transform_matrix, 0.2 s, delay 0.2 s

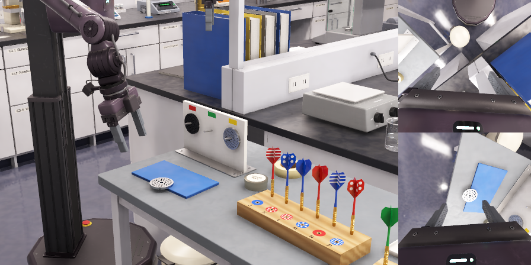R 331 -676 139, 27 5 -96, 37 92 15, 78. L 491 -73 331, 0 0 -100, 0 100 0, 110. Camera 609 -2006 640, -8 94 -34, 100 8 -1
right matrix: -0.891 0.368 0.265 0.331 0.394 0.918 0.053 -0.676 -0.224 0.152 -0.963 0.139; gripper: 0.078
left matrix: -1.000 0.000 -0.002 0.491 0.000 1.000 0.001 -0.073 0.002 0.001 -1.000 0.331; gripper: 0.110

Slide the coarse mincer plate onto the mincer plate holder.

right matrix: -0.853 0.516 0.076 0.384 0.518 0.855 0.023 -0.666 -0.053 0.059 -0.997 0.069
left matrix: -1.000 0.000 -0.001 0.491 0.000 1.000 0.001 -0.073 0.001 0.001 -1.000 0.331
